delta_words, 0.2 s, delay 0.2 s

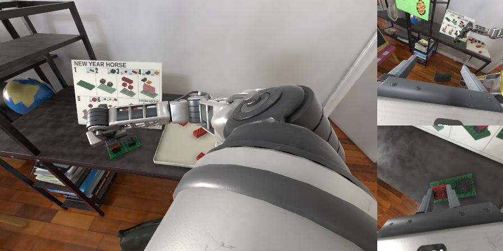R -301 468 409, -26 88 39, 84 0 55, 31. L -436 248 -303, -9 34 94, 99 -4 11, 110. Base. Head -62 43. Camera 524, 0 68 74, 100 0 0

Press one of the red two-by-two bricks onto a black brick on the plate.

R down 3 away 1 close 31 L right 0 B500500500
